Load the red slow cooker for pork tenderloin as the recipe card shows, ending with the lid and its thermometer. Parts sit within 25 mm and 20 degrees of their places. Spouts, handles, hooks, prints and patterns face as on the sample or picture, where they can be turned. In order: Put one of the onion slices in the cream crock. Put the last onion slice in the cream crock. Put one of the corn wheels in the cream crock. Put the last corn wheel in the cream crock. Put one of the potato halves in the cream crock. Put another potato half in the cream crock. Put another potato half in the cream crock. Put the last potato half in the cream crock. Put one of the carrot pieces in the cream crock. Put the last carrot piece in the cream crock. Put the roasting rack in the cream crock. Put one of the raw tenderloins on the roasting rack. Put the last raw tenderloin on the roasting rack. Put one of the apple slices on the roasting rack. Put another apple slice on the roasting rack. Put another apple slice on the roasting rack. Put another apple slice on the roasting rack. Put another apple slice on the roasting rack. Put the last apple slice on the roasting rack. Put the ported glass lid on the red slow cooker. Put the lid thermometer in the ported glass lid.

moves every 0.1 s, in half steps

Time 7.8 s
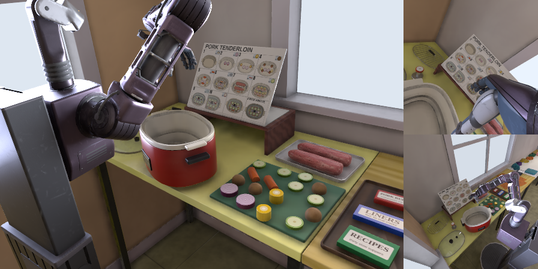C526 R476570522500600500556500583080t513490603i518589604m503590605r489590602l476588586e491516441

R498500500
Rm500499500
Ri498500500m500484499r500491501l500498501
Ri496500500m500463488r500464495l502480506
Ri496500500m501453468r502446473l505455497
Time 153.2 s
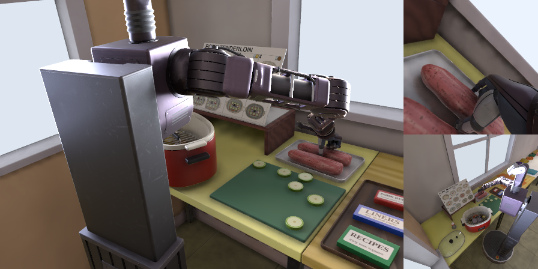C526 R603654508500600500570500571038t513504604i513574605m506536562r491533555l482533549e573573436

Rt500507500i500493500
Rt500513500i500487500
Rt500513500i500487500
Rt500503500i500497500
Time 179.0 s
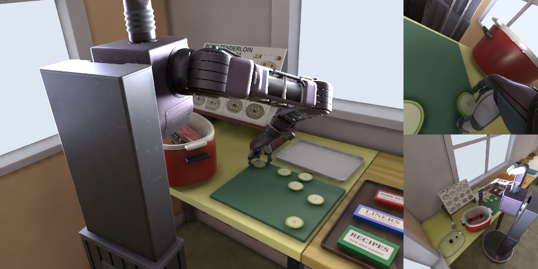C526 R541655500500600500400500493033t512508604i512571605m506537562r492534555l482533550e568578449

Rt500505500i500495500
Rt500504500i500495500
Rt500504500
Rt500503500i500497500
Rt501508499i501493499m500500498r500500498l500500499
Rt501512498i502488498m500500497l500500498
Rr500500497l501500498
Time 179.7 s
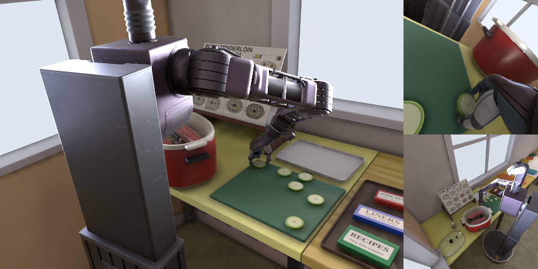C526 R541655500500600500400500493026t513512604i513566605m506537560r492534554l482533549e568578449

Rt500513498i501487498m500500497l501500498
Rm500500497r500500498l501500498
Rr500500498l500500498
Rt501513498m500500497r500500498l500500498
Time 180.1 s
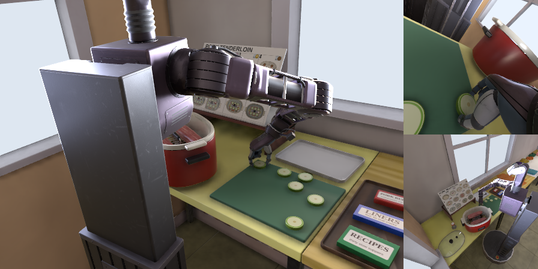C526 R541656500500600500400500493025t512513604i513566605m506537556r492534551l482533546e568578449

hold
Rm500500498r500500498l500501498
Rm500500498r500500498
R498500502
hold
Rm500501499r500501499l500501499
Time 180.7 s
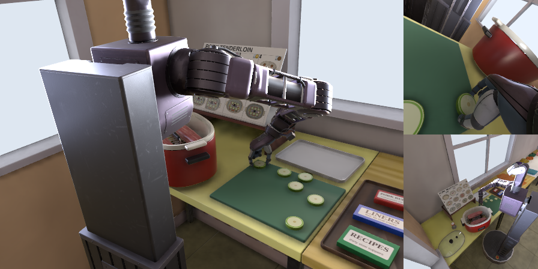C526 R541656500500600500400500493025t513513604i513566605m506537553r492534548l482534544e568578449

hold
hold
R492478503500502498500e508480501
R485452510r499501499
R470422522
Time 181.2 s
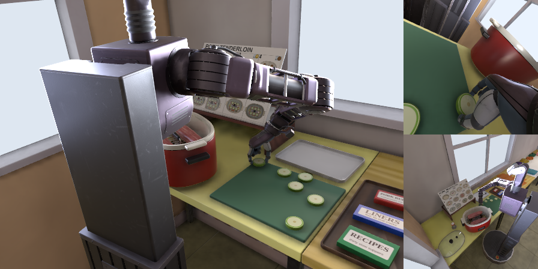C526 R540652501501600500400501494026t513513604i512566605m506538553r492535548l482535543e569575449

R456408532
R445402541
R438402548e495452541
R432404551e490452546
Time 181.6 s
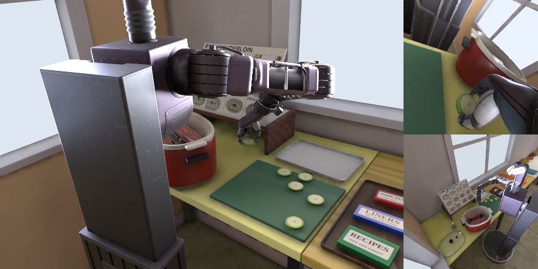C526 R531633509501600500400501494026t513513604i512566605m506538553r491535547l482535543e570566454

R428410549e482456553
R421416548e476464553
R415422545e471466556
R404432540e465466559
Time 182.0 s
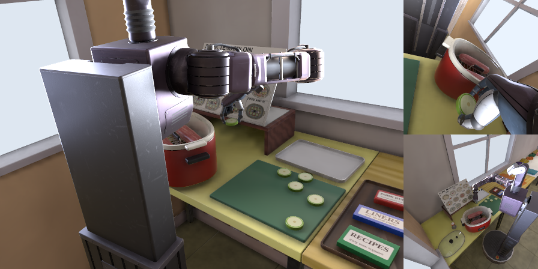C526 R516617518501600500400501494026t513513604i512566605m506538553r491535547l482535543e565558464

R394444538e457472562
R385464535e449480563
R381480535e440486566
R381500535
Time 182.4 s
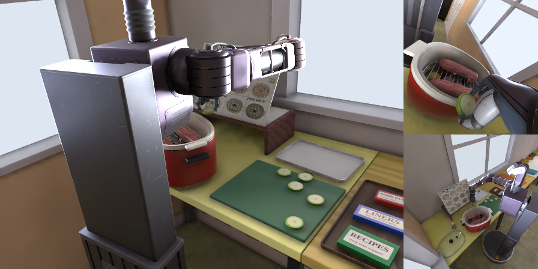C526 R495609526501600500400501494026t513513604i512566605m506538553r491535547l482535543e555553477

R385514535
R397534533
R417548527
R447552515e451530526
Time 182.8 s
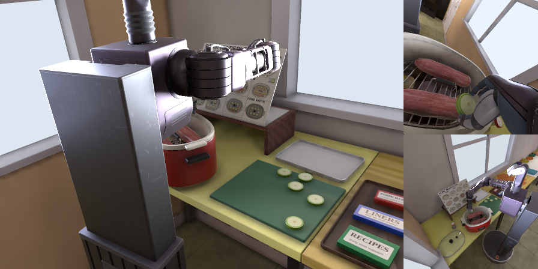C526 R475614532500600499400500494026t513513604i512566605m506538553r491535547l482535543e541558488

R474542505
R492528501
R496516499
R498506500
